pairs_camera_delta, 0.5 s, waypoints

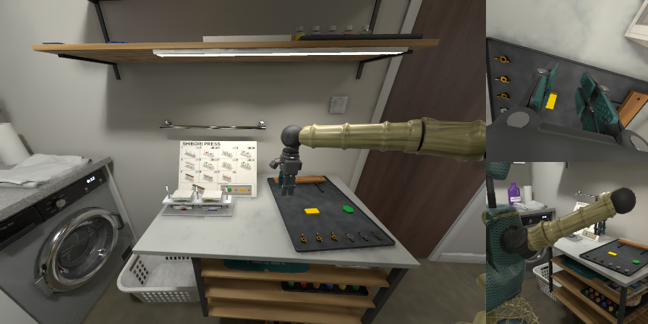R 184 113 704, 0 90 43, -6 -43 90, 40. Base. Camera 539, 0 -91 -43

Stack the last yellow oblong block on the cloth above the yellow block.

position x=+134 y=+58 z=+21 rotation rx=-0.1 ry=-0.8 rz=-1.0
